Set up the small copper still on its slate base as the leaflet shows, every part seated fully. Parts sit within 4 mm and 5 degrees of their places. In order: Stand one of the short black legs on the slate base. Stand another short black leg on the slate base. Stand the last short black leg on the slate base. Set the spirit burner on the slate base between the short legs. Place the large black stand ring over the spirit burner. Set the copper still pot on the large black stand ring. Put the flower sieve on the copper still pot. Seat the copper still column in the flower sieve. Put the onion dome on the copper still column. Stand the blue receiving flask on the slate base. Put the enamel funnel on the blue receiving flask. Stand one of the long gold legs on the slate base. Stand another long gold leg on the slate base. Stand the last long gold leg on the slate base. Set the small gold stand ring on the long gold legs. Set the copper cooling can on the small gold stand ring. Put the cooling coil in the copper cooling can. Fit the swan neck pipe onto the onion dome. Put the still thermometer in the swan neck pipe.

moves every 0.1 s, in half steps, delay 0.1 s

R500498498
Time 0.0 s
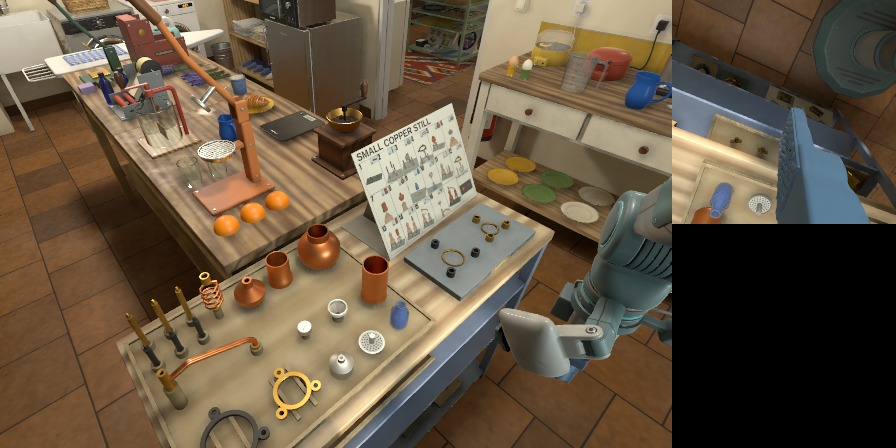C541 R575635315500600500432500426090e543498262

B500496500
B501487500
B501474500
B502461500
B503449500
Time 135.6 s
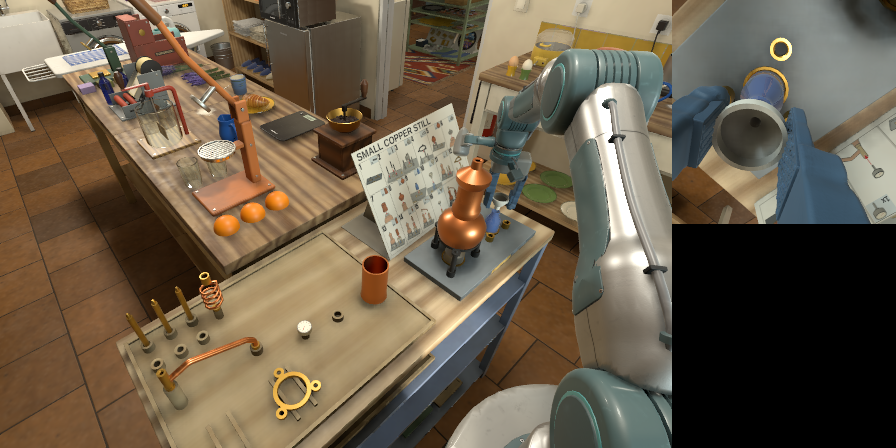C541 R599665449500600500403500526039e580555367

hold
R500502498
R500508498
R500512496
R500512496
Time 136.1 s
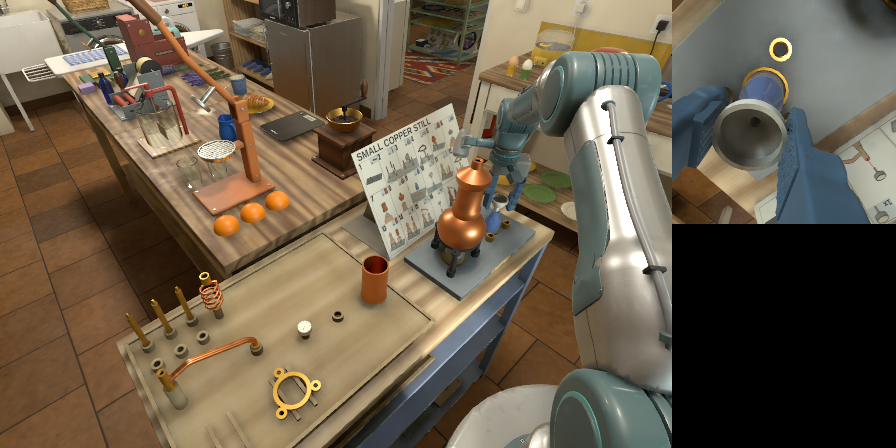C541 R599667449500600499404500526039e580557367

R500512496
R500514498
R500514498
R500512496
hold
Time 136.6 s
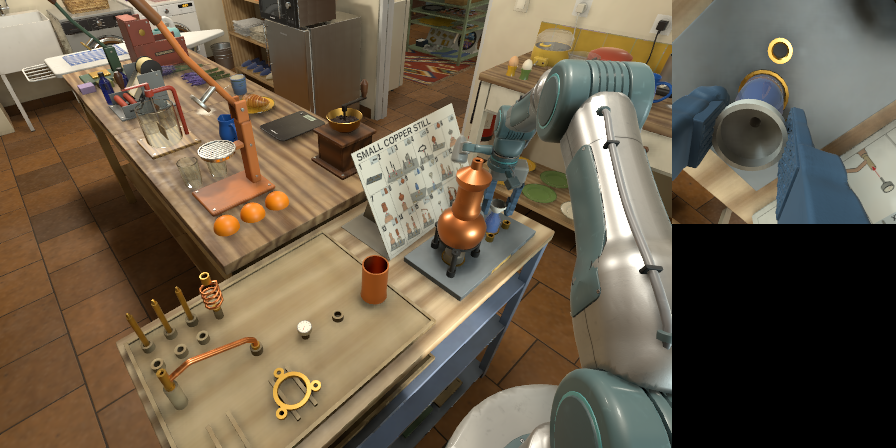C541 R599671449500600499404500526039e580559368

hold
hold
R500502496500500500517
hold
hold
R500496498
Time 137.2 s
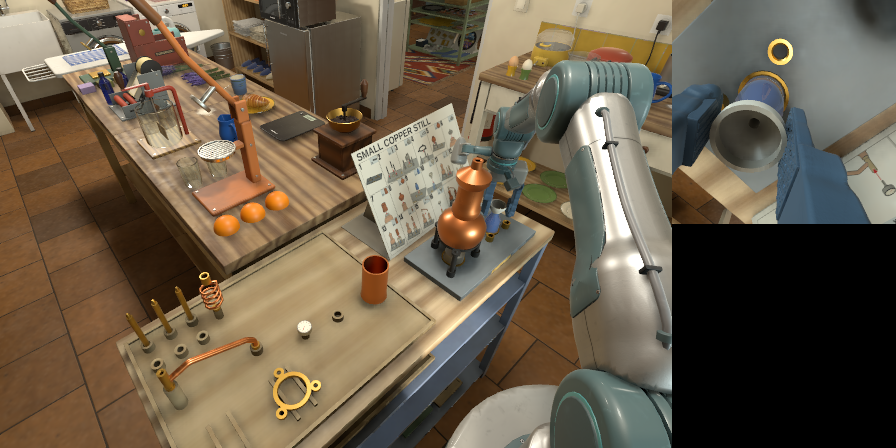C541 R599672449500600499403500526056e580560368

hold
R498492498
R496488498
R496472498
R498452496
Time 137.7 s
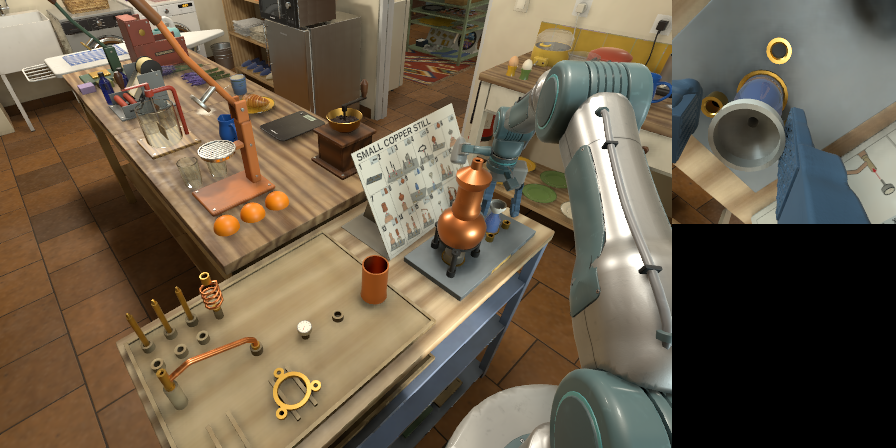C541 R598670449500600500403500526056e580558368

R500422496
R502400496
R502386498
R498384496
R488384497
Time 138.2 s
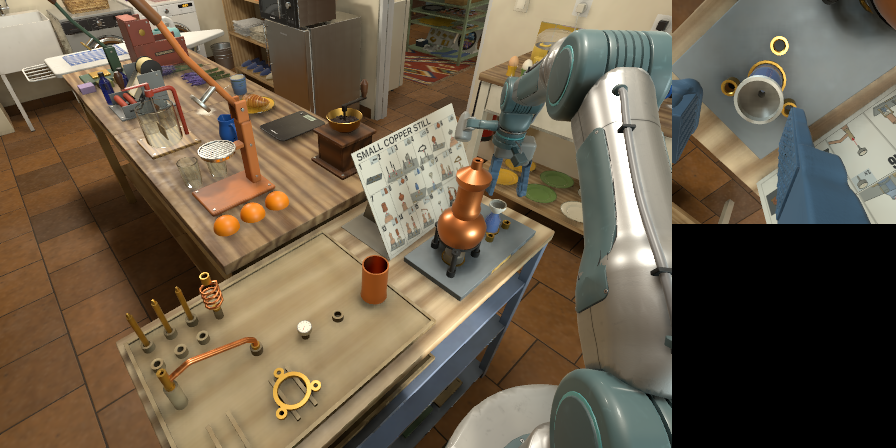C541 R598646449500600500404500526056e579545362

R475388497500502500500
R453398497500504500500
R431412496500506500500
R411430494498506500500
R400444491498506500469
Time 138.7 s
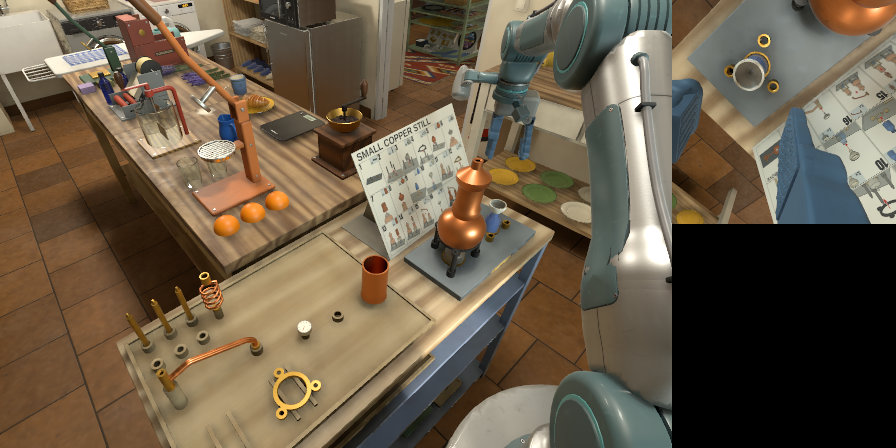C541 R587623449500600500404500529056e571534357

R394458488500508502500
R391468482500508502500
R389480478500508502500
R387488477500508500500
R388492472500508500500
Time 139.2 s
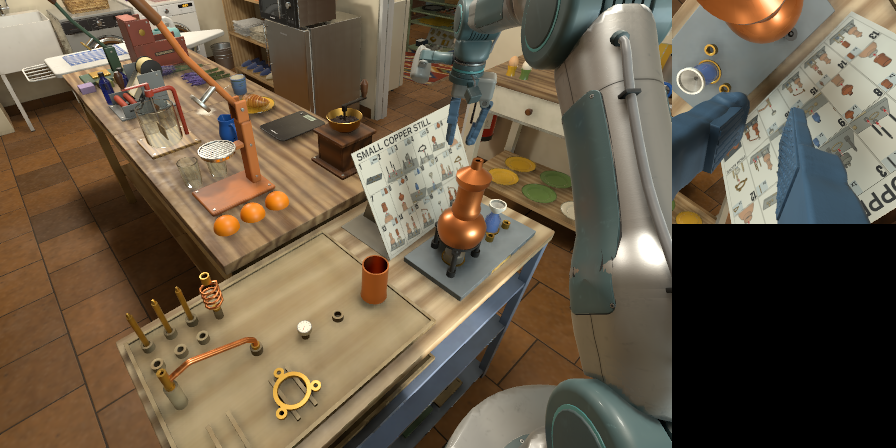C541 R560615446500600500407500536025e558527353

R388496468500508500500
R391500464500508502500
R391506462500508502500
R393508460500508502500
R393510458500508500500
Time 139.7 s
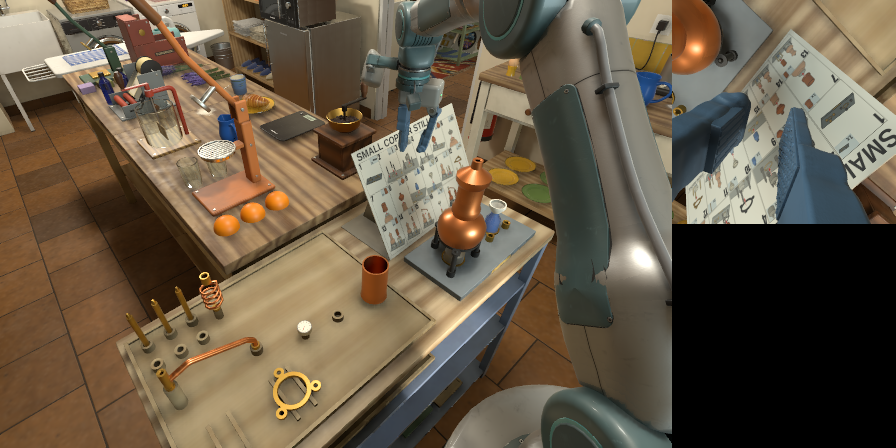C541 R528616437500600500410500543025e545523347

R394512454498508500500
R396516453500508502500
R398518451500508502500
R400518449500508500500
R399518447500508500500
